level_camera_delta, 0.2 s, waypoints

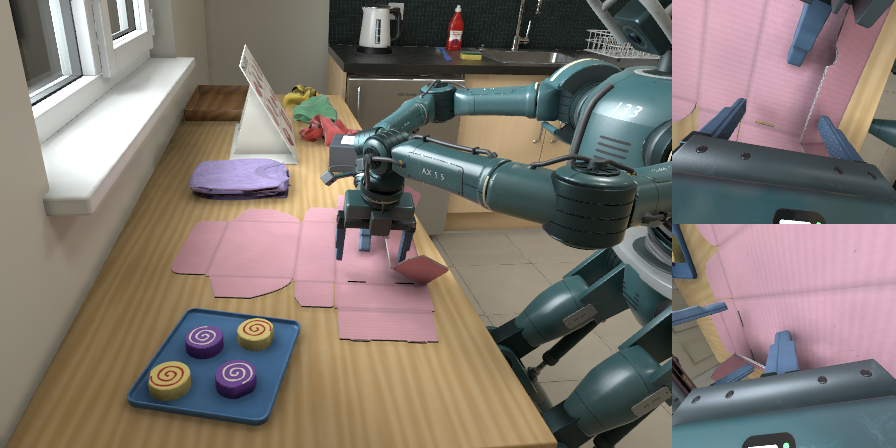R 73 473 888, -6 79 -62, -7 61 79, 0. L 78 444 806, -5 97 23, 100 4 6, 100. Base. Camera 488, 2 43 90, 100 -4 0

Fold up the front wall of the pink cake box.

R504515501504499498500 L529482494498501502510 B500500500
